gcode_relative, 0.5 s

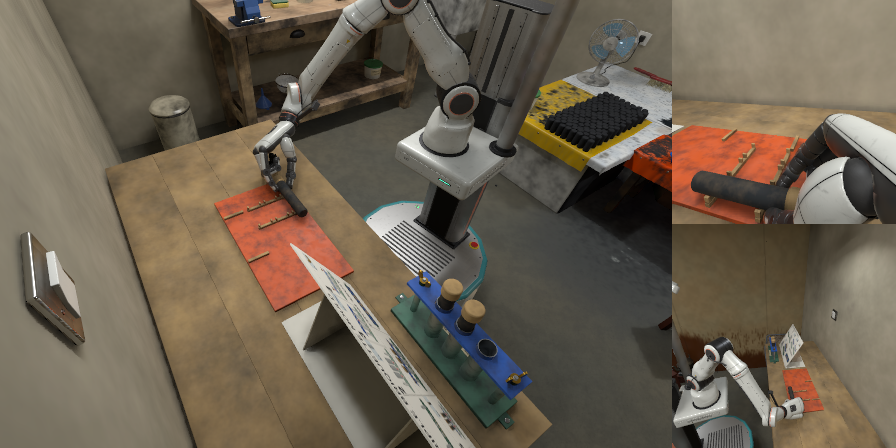R 605 -203 39, 25 60 -76, 97 -18 18, 10, tips 22 44 176, 22 89 178, 9 62 94, -14 59 83, -30 58 75. Base. Camera 1067 513 782, -47 -48 -74, -74 68 3

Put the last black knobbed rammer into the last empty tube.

G91 G1 X2.4 Y9.6 Z52.7 A-0.8 B0.5 C0.9 S0.0
M100 (middle) 0.2 2.4 -3.4
M100 (ring) -0.6 1.7 -1.2
M100 (little) -0.8 1.3 -1.8
